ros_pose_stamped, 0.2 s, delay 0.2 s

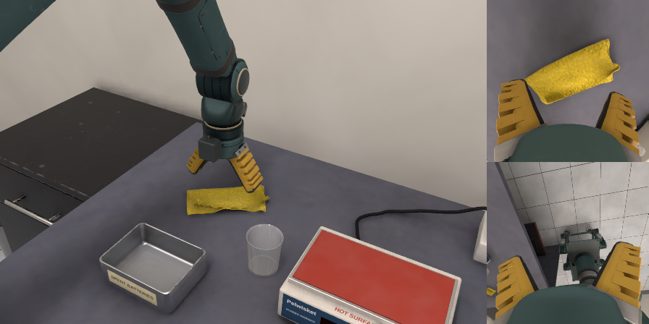R 529 76 262, 0 0 -100, 0 -100 0, 87. L 173 671 53, 1 0 -100, 100 3 1, 82. Camera 530 104 537, -41 73 -56, 87 50 2
right_pose: {position: {x: 0.5293, y: 0.0760, z: 0.2623}, orientation: {x: 1.000, y: 0.000, z: 0.000, w: 0.000}}
right_gripper: {position: 0.0870}
left_pose: {position: {x: 0.1726, y: 0.6713, z: 0.0533}, orientation: {x: 0.698, y: 0.717, z: 0.003, w: 0.002}}
left_gripper: {position: 0.0820}

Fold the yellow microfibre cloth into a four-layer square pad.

right_pose: {position: {x: 0.5291, y: 0.0759, z: 0.2624}, orientation: {x: 1.000, y: 0.000, z: 0.000, w: 0.000}}
left_pose: {position: {x: 0.1472, y: 0.6458, z: 0.0898}, orientation: {x: 0.818, y: 0.575, z: 0.000, w: 0.003}}
left_gripper: {position: 0.0853}
